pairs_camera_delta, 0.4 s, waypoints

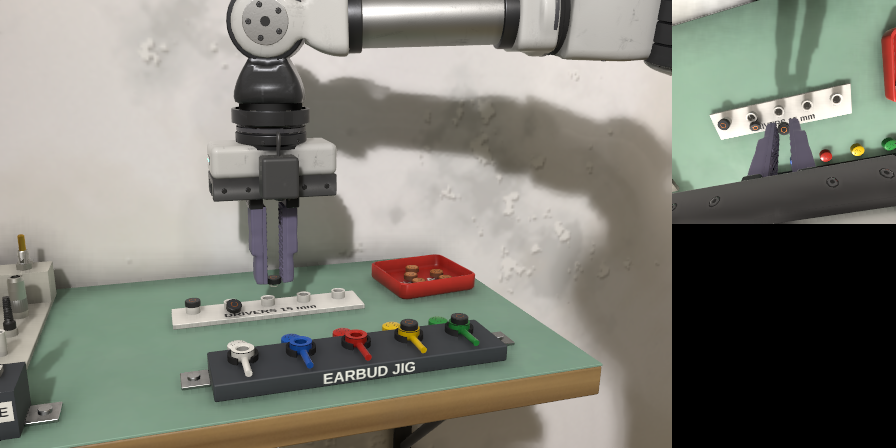R -60 42 603, -1 97 26, 96 -6 27, 14. Camera 240, 0 -97 -25

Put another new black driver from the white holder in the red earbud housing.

position x=+54 y=+6 z=-71 rotation rx=-0.4 ry=+0.0 rz=-0.1 grip=-4
